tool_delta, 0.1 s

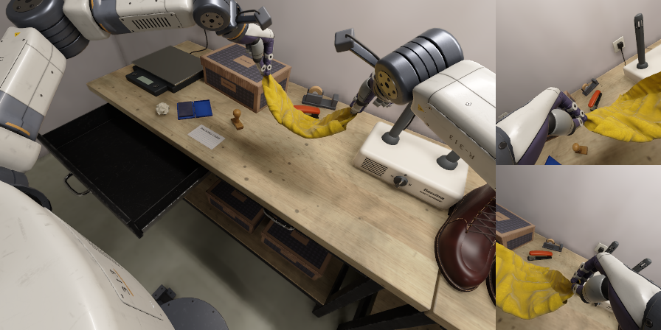R 254 306 427, -9 96 28, 60 -17 78, 0, tips 15 43 124, 23 53 125, 6 54 125, -10 43 56, -22 42 51. L 53 306 581, 21 98 5, -60 17 -78, 0, tips 14 -45 124, 23 -48 125, 5 -51 126, -10 -43 56, -22 -42 51. Base. Camera 1510, 2 77 64, 100 -3 0

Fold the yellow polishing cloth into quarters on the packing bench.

R500500500t501509497i499496498m500495497r500500500l500500500 L500500500500500500501t502489496i498505498m500506497r500500500l501501501 B500500500
